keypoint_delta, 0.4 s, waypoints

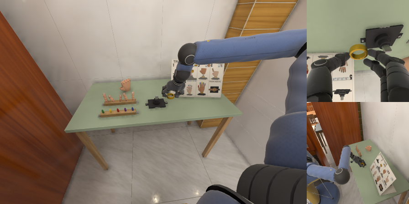R 127 458 643, -6 85 52, -99 -9 4, 44, tips 0 -34 176, 15 37 178, -15 28 177. Base. Head -18 39. Camera 561, 0 64 77, 100 0 0

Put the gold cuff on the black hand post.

R411483516464500502494503486t500507498i500489498m500500500 B500500500 E501500
